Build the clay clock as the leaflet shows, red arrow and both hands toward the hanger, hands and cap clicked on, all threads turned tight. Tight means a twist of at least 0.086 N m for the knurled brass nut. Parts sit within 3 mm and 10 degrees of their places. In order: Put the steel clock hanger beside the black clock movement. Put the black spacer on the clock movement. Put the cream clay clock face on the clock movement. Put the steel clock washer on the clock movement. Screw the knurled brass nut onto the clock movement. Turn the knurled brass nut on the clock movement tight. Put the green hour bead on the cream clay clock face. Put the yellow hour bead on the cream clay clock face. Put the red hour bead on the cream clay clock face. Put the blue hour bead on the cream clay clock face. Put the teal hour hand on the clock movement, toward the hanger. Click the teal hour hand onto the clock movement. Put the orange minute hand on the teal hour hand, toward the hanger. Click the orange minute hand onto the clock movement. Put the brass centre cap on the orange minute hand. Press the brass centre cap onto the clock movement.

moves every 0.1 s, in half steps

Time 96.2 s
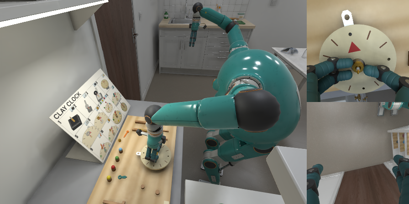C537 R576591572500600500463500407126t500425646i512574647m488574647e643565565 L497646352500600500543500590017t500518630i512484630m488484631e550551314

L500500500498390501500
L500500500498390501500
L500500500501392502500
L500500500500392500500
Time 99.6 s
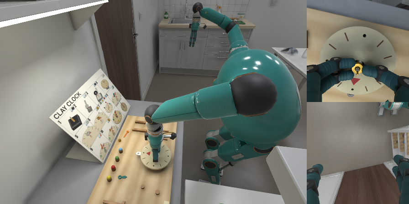C537 R576591572500600500463500407126t500425646i512574647m488574647e643565565 L497646352500600500497500400011t500515629i512488631m488486631e549545319

L500502500500606500500
L500502500500604500500
L500502500499604498500i500512492m500514492
L500500500499604498500
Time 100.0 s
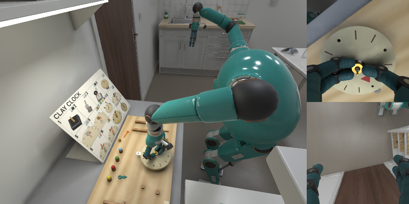C537 R576591572500600500463500407126t500425646i512574647m488574647e643565565 L497646352500600500421500439011t500515629i512488631m488486631e549547317

L502500499502606499500
L503500501502604499500
L501500502500604500500
L500500500500606500500
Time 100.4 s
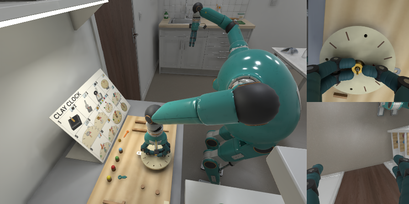C537 R576591572500600500463500407126t500425646i512574647m488574647e643565565 L497646352500600500401500511011t500515629i512488631m488486631e550548316

L500500500500606500500
L500500500499606498500
L502500499499604498500
L502500499500596500500t500488494i500511493m500513493
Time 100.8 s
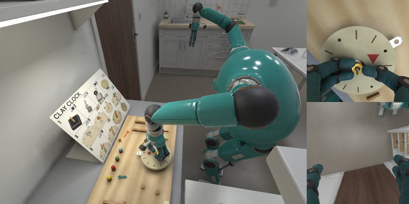C537 R576591572500600500463500407126t500425646i512574647m488574647e643565565 L497646352500600500437500577011t500515629i512488631m488486631e550550315

L502500499500562500500t500486493i500512492m500514492
L500500500500524500500
hold
hold
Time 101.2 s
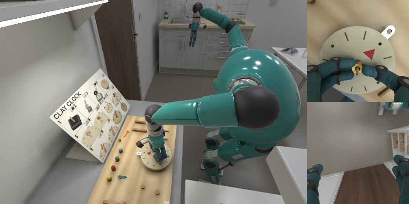C537 R576591572500600500463500407126t500425646i512574647m488574647e643565565 L497646352500600500452500588011t500515629i512488631m488486631e550550315

L501500497500538500500
L501500497500578500500t500488493i500511492m500513492
L502500499500594500500t500487493i500512492m500514492
L502500499500594500500i500512491m500514491
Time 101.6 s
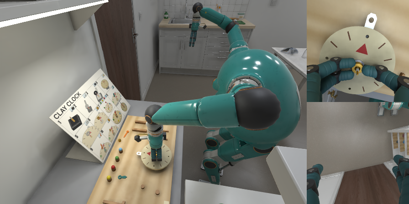C537 R576591572500600500463500407126t500425646i512574647m488574647e643565565 L497646352500600500504500600011t500515629i512488631m488486631e550550314

L502500499500594500500
L501502497500596500500
L501502497499596498500
L501500497499590498500e502512492
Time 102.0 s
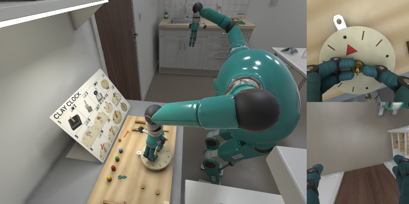C537 R576591572500600500463500407126t500425646i512574647m488574647e643565565 L497646352500600500567499574011t500515630i512488631m488487631e550551314

L501500497500556500500
L498502497498522501500
hold
L499500498
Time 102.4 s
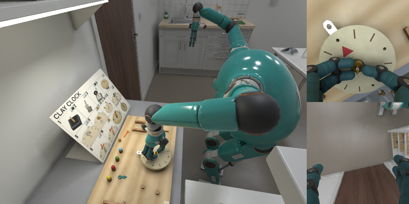C537 R576591572500600500463500407126t500425646i512574647m488574647e643565565 L497646352500600500579500562011t500515629i512486631m488488631e551552313

Lt500490495i500511493m500509494
Lt500497499i500504498m500503498
Lt500501500i500499500m500499500
Lt500502500i500498500m500498500
Lt500504500i500496500m500496500
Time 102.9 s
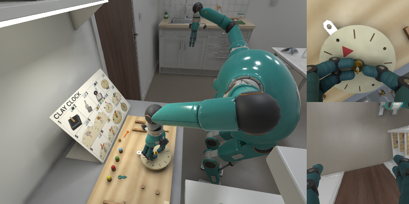C537 R576591572500600500463500407126t500425646i512574647m488574647e643565565 L497646352500600500579500562011t500516629i512486631m488488631e551552313

L499502498t500504500i500496500m500495500
Li500497500
Lt500501500m500497500
hold
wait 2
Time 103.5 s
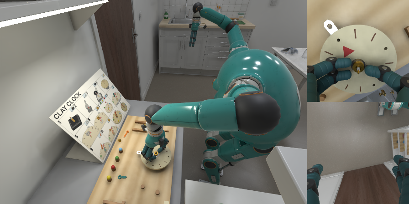C537 R576591572500600500463500407126t500425646i512574647m488574647e643565565 L497646352500600499579500562021t500520629i512482631m488482631e551552313

L500480500
L493460500t500498500i500501499m500501499
L465456500501502502500
L434466500499506503500t500499500m500501500
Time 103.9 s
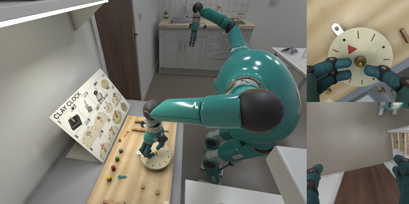C537 R576591572500600500463500407126t500425646i512574647m488574647e643565565 L494639352499600500579501561019t500518629i512482631m488482630e551552313

L412480497499508503500i500501500
L405492497498510504500
L402498497496512505500
L403500498497512507500
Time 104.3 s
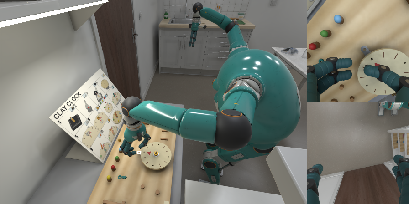C537 R576591572500600500463500407126t500425646i512574647m488574647e643565565 L474636351497600499583503555018t500518629i512483630m488483631e539568313

L409500497497512507500
L416500497494512506500
L436502499494508506500
L458502500496506505500
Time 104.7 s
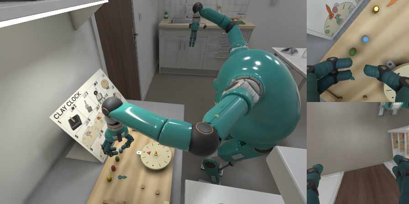C537 R576591572500600500463500407126t500425646i512574647m488574647e643565565 L456637351494600497587507549018t500518629i512483630m488483631e527581319

L478500499
hold
hold
L500500500
L500502500
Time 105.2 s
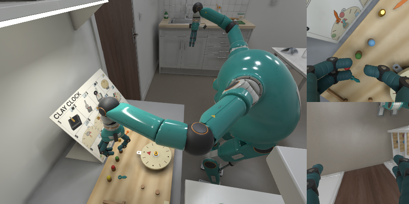C537 R576591572500600500463500407126t500425646i512574647m488574647e643565565 L454637351492600496588509548018t500518629i512483630m488483631e526583321

L499520498
L497540499
L497556499
L499558498
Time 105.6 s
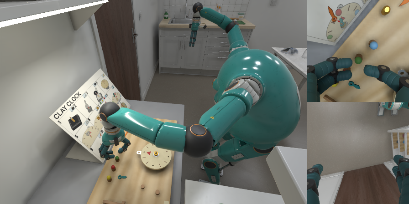C537 R576591572500600500463500407126t500425646i512574647m488574647e643565565 L453644350492600496588509548018t500518629i512483630m488483631e526585321

L502544499
L500524500
L500510500
L500504500
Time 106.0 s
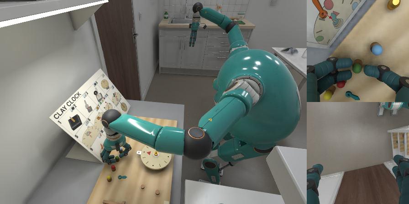C537 R576591572500600500463500407126t500425646i512574647m488574647e643565565 L453651350492600496588509548018t500518629i512483630m488483631e526588321

hold
Lt500496500i500504500m500504500
Li500505500m500505500
Lt500496500i500505500m500505500
Lt500496500i500505500m500505500
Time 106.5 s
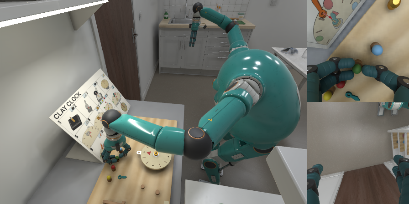C537 R576591572500600500463500407126t500425646i512574647m488574647e643565565 L453651350492600496588509548010t500515629i512487631m488487631e526588321

Li500505500m500505500
Lt500501500i500505500m500503500
Lt500500499i500501499m500501499
hold
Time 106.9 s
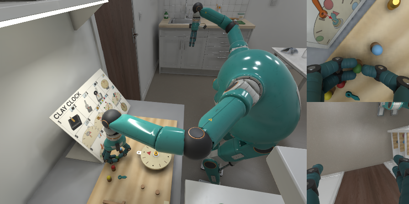C537 R576591572500600500463500407126t500425646i512574647m488574647e643565565 L453650350492600496588509548007t500514630i512491631m488490631e526588321

Lt500498499
L500504500t500497499i500501499m500501499
L500506500
L500506500
